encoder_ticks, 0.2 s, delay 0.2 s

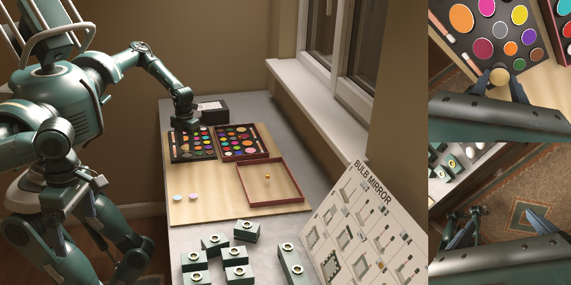R joints 26 100 -6 111 -74 105 -159, 321 -451 319, 0 0 -100, 0 -100 0, 110. L joints 54 88 -77 126 -105 73 -75, 304 369 65, -1 0 -100, 90 -43 -1, 43. Torso joints 371. Base. Camera 754 -1053 878, -20 86 -48, 98 21 -3
2339,3188,1985,3313,1211,3245,234,110,2660,3045,1167,3481,849,2873,1193,43,371,0,0,2048

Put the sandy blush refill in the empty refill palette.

2339,3188,1985,3313,1211,3245,234,110,2653,3039,1161,3474,840,2866,1195,40,371,0,0,2048
